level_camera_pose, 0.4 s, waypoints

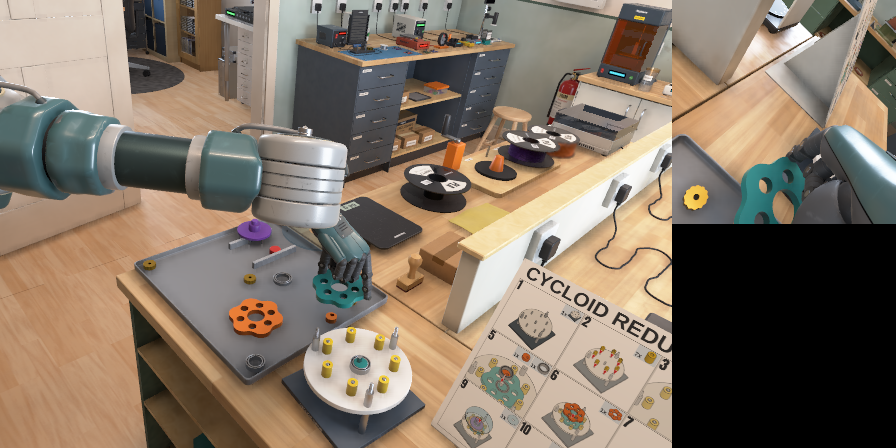R 79 558 739, 0 100 1, 82 0 -57, 58, tips 15 -1 125, 16 100 126, 7 44 64, -9 41 57, -21 41 52. Base. Camera 659, 6 51 86, 99 -12 0
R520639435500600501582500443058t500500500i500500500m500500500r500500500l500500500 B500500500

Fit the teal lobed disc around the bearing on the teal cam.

R525632411500600501579500438043t501535498i500467502m500501498r499501499
